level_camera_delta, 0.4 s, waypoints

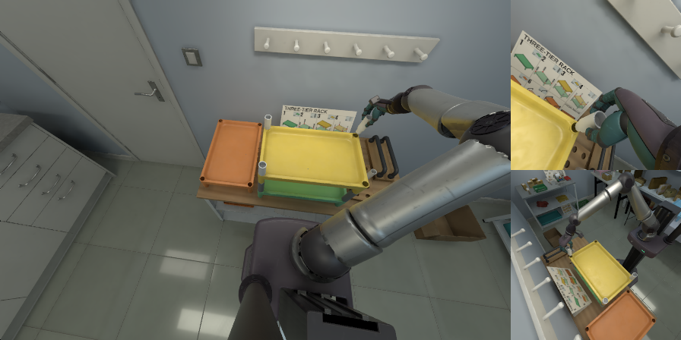R 498 566 565, 0 100 0, 10 0 99, 26, tips 15 24 124, 23 65 125, 6 65 125, -10 43 56, -21 41 52. Base. Camera 958, 0 88 48, 100 0 0

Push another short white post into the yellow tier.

R500513502500500499485t501512497i499494498m499494498r500500499l501500500
